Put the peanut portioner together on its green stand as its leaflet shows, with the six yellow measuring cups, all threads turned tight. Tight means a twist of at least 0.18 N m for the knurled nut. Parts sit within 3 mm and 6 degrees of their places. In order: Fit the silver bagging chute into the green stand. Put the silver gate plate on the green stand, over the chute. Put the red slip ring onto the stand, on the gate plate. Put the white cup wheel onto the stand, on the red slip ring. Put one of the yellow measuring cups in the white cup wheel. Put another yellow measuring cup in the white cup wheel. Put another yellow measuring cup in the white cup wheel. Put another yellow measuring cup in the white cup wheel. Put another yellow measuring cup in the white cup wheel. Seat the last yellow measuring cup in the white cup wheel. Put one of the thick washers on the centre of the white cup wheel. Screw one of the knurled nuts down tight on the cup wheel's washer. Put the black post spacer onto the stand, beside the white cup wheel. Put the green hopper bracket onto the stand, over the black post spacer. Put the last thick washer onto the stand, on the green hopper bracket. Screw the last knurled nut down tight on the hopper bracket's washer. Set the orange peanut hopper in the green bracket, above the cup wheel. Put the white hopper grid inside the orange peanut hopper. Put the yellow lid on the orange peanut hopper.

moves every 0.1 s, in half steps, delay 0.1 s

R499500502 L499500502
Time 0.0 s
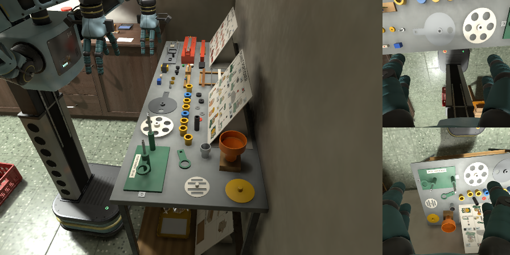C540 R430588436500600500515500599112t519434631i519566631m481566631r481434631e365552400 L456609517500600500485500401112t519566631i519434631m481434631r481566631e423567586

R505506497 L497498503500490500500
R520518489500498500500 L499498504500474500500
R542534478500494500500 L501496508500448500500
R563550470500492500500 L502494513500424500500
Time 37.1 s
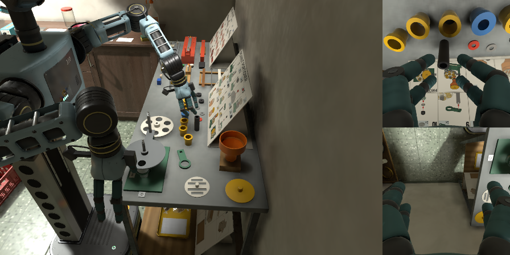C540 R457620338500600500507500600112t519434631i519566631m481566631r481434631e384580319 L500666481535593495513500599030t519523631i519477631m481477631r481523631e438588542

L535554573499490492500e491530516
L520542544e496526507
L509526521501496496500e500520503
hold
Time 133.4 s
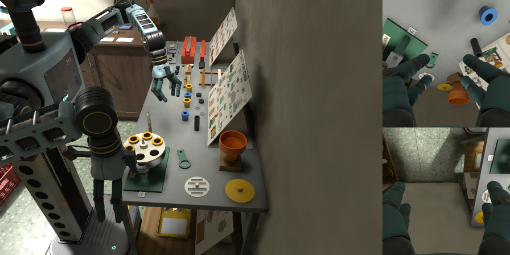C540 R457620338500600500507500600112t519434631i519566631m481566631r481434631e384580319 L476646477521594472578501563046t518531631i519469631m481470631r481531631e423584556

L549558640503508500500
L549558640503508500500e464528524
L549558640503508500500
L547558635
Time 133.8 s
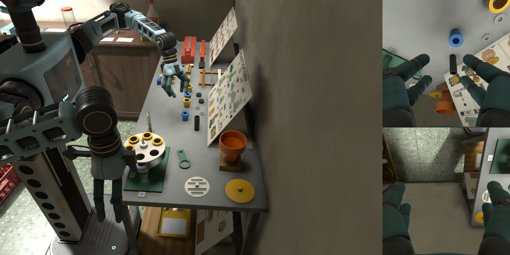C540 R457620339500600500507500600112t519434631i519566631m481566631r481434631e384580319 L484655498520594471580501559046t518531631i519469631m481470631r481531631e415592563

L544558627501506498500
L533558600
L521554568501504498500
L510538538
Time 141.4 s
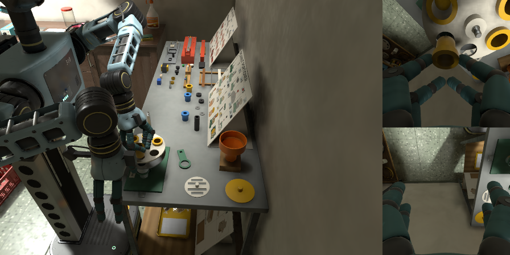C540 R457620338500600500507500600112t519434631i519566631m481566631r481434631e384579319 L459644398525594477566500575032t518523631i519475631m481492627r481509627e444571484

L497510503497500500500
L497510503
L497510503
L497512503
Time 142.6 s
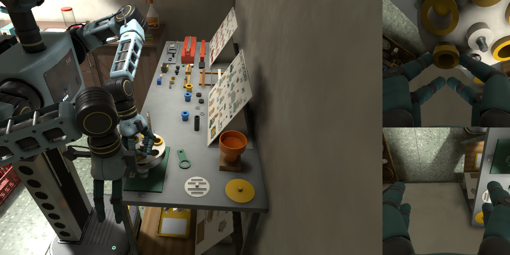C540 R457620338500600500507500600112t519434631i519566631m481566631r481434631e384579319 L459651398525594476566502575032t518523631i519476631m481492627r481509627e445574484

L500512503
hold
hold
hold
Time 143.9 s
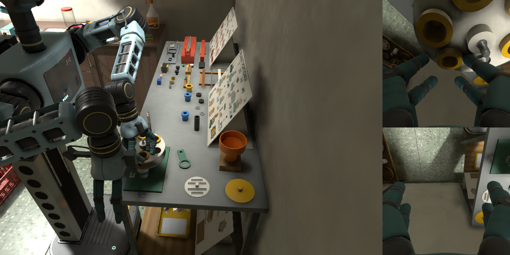C540 R457620338500600500507500600112t519434631i519566631m481566631r481434631e384579319 L459653398525594476566501575048t518532631i519468632m481477630r481523630e445575484

L498468506t501501500
L503446521t501502500i500499500m500496500r500504500
L511434554500498500500t500497500
L520434591
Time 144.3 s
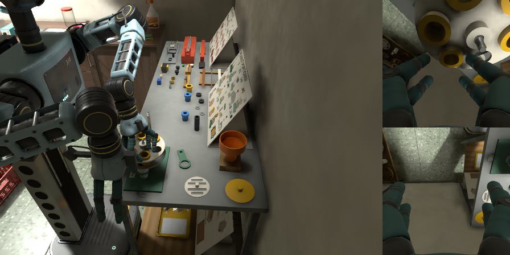C540 R457620338500600500507500600112t519434631i519566631m481566631r481434631e384579319 L459649399525594476566502575049t519535631i519470631m481471631r481529631e445573485

L525444622500496500500e496464615
L527454637e490470628
L531462645t500499500
L529466647503496500500
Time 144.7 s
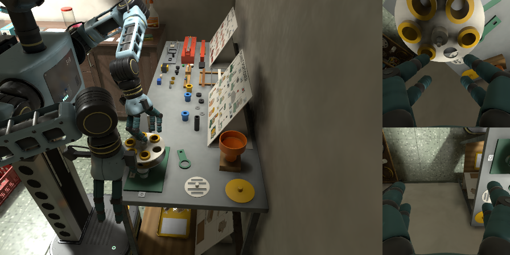C540 R457620338500600500507500600112t519434631i519566631m481566631r481434631e384579319 L463640415526594476565502576047t518532631i519469631m481469631r481531631e444567502

L531470648
L530478650503496500500
L531492651502496501500
L531508651502496501500
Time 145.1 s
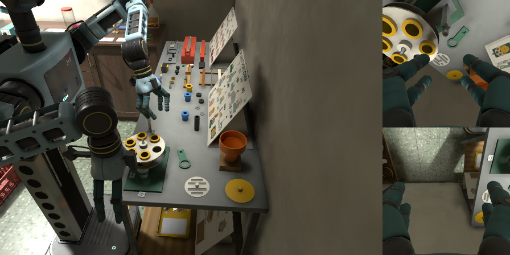C540 R457620338500600500507500600112t519434631i519566631m481566631r481434631e384580319 L468635437527593477564501577046t519531631i519469631m481469631r481531631e440567524

L531524651e445540616
L531532648503496500500
L529538647503496500500
L529540647503494500500
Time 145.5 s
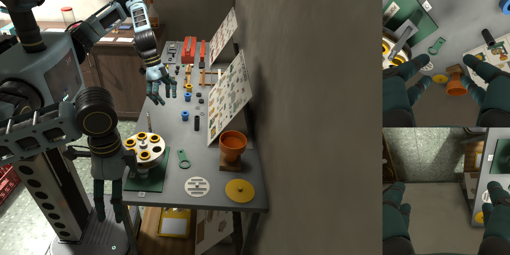C540 R457620338500600500507500600112t519434631i519566631m481566631r481434631e384580319 L474637460527593477562501578046t519531631i519469631m481469631r481531631e432573544

L529542647
L529542647
L531544648503496500500
L531544648
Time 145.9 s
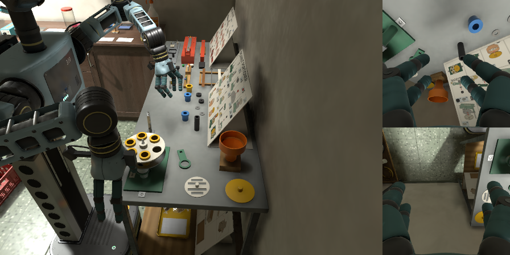C540 R457620338500600500507500600112t519434631i519566631m481566631r481434631e384580319 L479644483528594478561501579046t519531631i519469631m481469631r481531631e420582558

L530544650503494500500
L528542648
L528542648
L531542648503496500500
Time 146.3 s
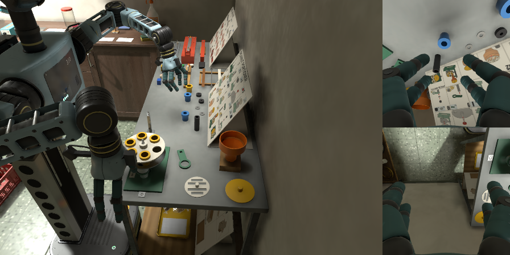C540 R457620338500600500507500600112t519434631i519566631m481566631r481434631e384580319 L484650506528594479559501581046t519531631i519469631m481469631r481531631e409592566

L531542648503496500500
L531542648503494500500
L529542647
L529542647
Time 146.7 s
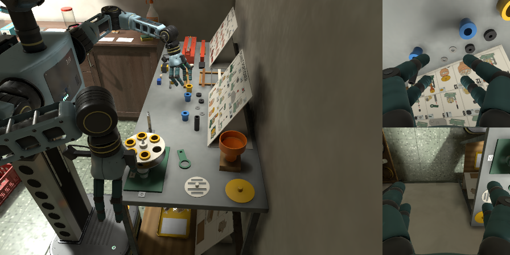C540 R457620339500600500507500600112t519434631i519566631m481566631r481434631e384579319 L489657528528594479558501582046t519531631i519469631m481469631r481531631e403597568

L529542641503496500500
L525544627
L518546595
L510542562
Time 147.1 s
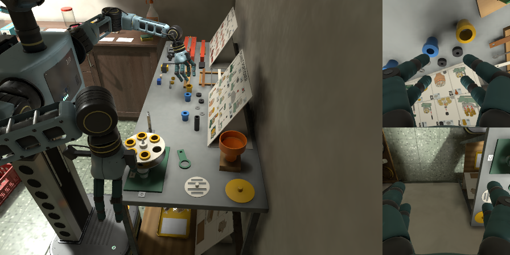C540 R457620339500600500507500600112t519434631i519566631m481566631r481434631e384579319 L494663550528594480556501583046t519531631i519469631m481469631r481531631e403598568

L504530532
L501516514
L499506504501498498500
hold
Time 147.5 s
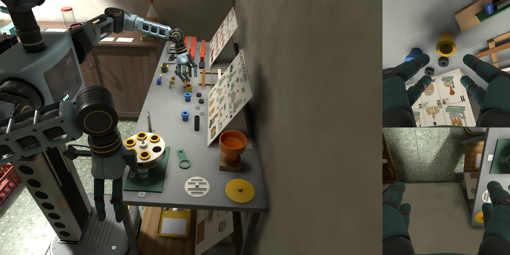C540 R457620339500600500507500600112t519434631i519566631m481566631r481434631e384579319 L496669558528594480556500583046t519531631i519469631m481469631r481531631e406598567

hold
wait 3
L497498497
hold
hold
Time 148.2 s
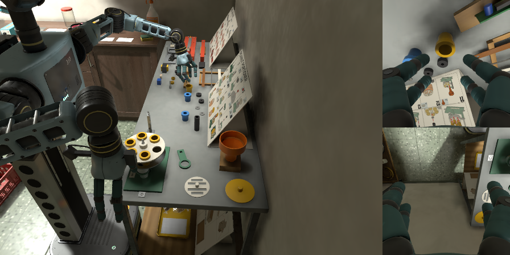C540 R457620339500600500507500600112t519434631i519566631m481566631r481434631e384579319 L496669558529594481555500583046t519531631i519469631m481469631r481531631e405599568

hold
L502516494
L508534491
L513546488
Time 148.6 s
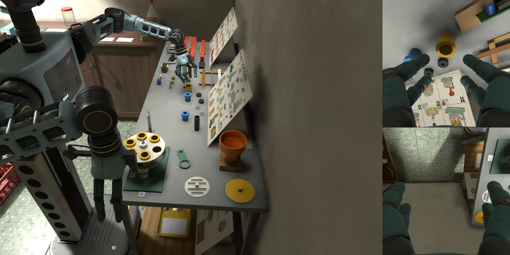C540 R457620339500600500507500600112t519434631i519566631m481566631r481434631e384579319 L496670557529594481555500583046t519531631i519469631m481469631r481531631e406599567

L515548486
L512542489
L508534491
L504522495
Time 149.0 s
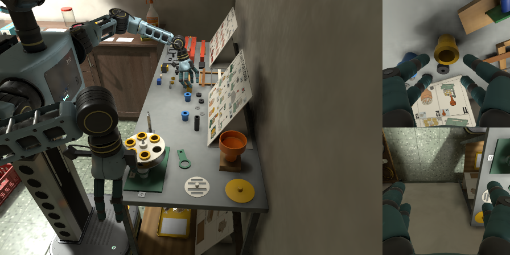C540 R457620339500600500507500600112t519434631i519566631m481566631r481434631e384579319 L498678555528594481555500583046t519531631i519469631m481469631r481531631e410599566

hold
hold
Lt500494500i500506500m500505500r500495500
Lt500488500i500512500m500511500r500489500
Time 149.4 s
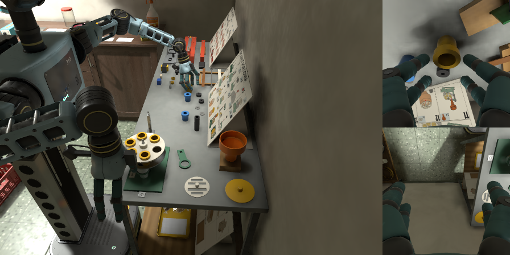C540 R457620339500600500507500600112t519434631i519566631m481566631r481434631e384579319 L499680555529594481555500583046t519531631i519469631m481469631r481531631e412600565

Lt500488500i500512500m500512500r500489500
Lt500491500i500509500m500511500r500489500
Lt500497499i500505499m500501500r500499500
Lt500495498i500511497m500503499r500497499
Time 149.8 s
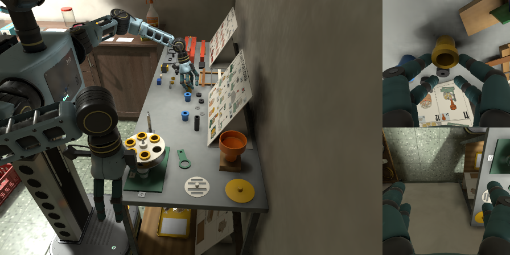C540 R457620339500600500507500600112t519434631i519566631m481566631r481434631e384579319 L499680555529594481555500583033t518523632i519474632m481481631r481519631e412600565

Lt500492497i500516495m500506497r500494497
Lt500490497i500516495m500508497r500492497
hold
Lm500503499r500497499
hold
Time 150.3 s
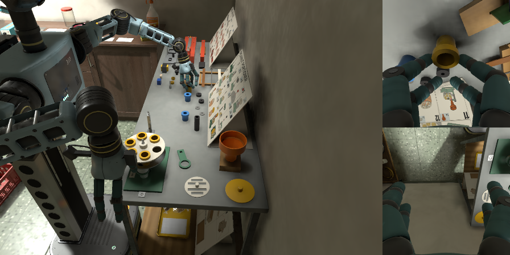C540 R457620339500600500507500600112t519434631i519566631m481566631r481434631e384579319 L499680555529594481555500583032t518523631i519475632m481487628r481513628e412600565

hold
L497482500
L497462495
L494438474
L489424446500500500500
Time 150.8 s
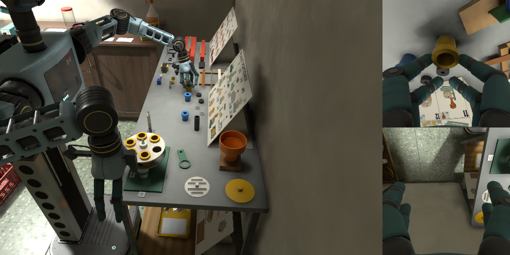C540 R457620339500600500507500600112t519434631i519566631m481566631r481434631e384579319 L499678555529594481555500583032t518523631i519475632m481488628r481512628e411600565

L482428413
L477438388
L473450372
L473458363e510484495
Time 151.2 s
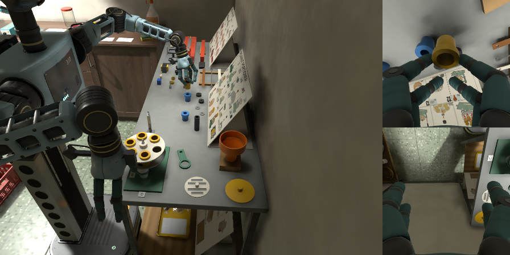C540 R457620339500600500507500600112t519434631i519566631m481566631r481434631e384579319 L497667544529594481555500583032t518523631i519475632m481488628r481512628e407598567

L471464359e522478490
L469466358
L469468358
L469468358
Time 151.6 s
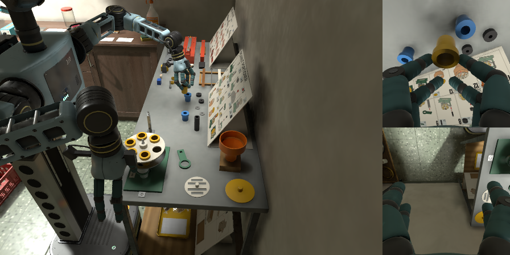C540 R457620339500600500507500600112t519434631i519566631m481566631r481434631e384579319 L493661522529594482555499584032t518523631i519475632m481488628r481512628e409595566

L469468358
L469468358e564466460
L469468358e569460451
L468470359e572456441
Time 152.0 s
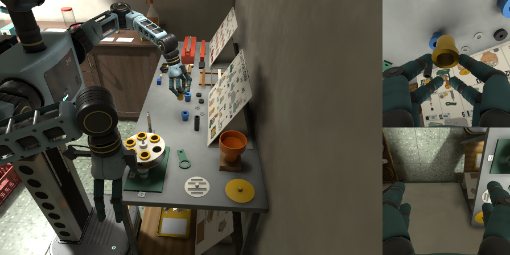C540 R457620339500600500507500600112t519434631i519566631m481566631r481434631e384579319 L489656500529594482555499584032t518523631i519475632m481488628r481512628e418591562

L470470360
L470470360
L470468360
L470468360
